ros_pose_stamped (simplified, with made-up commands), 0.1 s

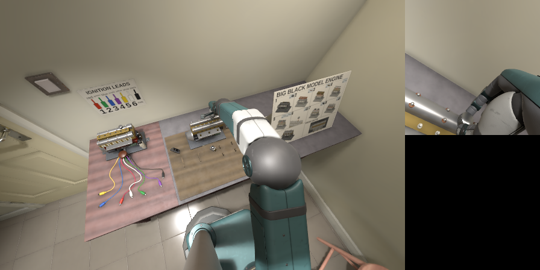R 182 694 1061, -2 2 -100, 23 97 2, 6, tips 15 32 124, 15 63 125, 7 44 72. Base. Head 71 60. Camera -38 236 1709, 17 47 -87, 94 -33 0
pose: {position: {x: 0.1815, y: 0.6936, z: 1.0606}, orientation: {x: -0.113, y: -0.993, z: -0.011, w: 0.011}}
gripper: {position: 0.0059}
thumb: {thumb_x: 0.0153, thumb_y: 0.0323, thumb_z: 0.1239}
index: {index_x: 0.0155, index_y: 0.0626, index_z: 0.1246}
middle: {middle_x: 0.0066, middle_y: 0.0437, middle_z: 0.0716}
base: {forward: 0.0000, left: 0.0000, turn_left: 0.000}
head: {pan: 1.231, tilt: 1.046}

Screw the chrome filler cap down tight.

pose: {position: {x: 0.1817, y: 0.6938, z: 1.0610}, orientation: {x: -0.112, y: -0.994, z: -0.010, w: 0.011}}
gripper: {position: 0.0000}
thumb: {thumb_x: 0.0163, thumb_y: 0.0385, thumb_z: 0.1219}
index: {index_x: 0.0166, index_y: 0.0564, index_z: 0.1226}
middle: {middle_x: 0.0066, middle_y: 0.0437, middle_z: 0.0741}
base: {forward: -0.0001, left: 0.0000, turn_left: 0.000}
head: {pan: 1.228, tilt: 1.046}
